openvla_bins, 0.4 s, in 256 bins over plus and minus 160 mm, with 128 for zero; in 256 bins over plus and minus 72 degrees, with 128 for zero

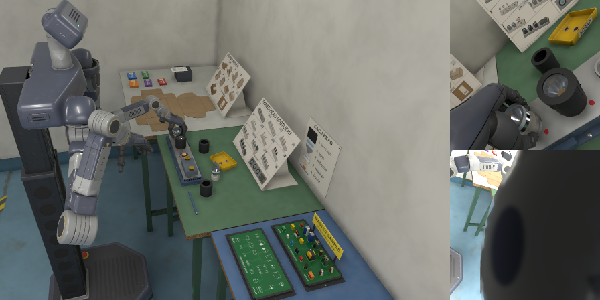R -316 32 1204, -6 81 58, 42 -50 76, 96, tips 15 -12 123, 21 106 124, 4 106 125, -13 107 122, -28 104 102. L -255 -80 1913, -5 78 62, -95 15 -26, 34, tips 15 -23 124, 21 -72 126, 4 -73 125, -12 -67 122, -28 -69 109. Base. Camera 1106, 7 -82 -57

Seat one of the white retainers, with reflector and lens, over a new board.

128 128 128 128 128 128 255 128 128 128 128 128 128 128 128 128 128 128 128 128 128 128 127 128 130 125 128 128 51 128 128 128 128 128 128 128 128 128 128 128 128 128 128 128 128 128 128
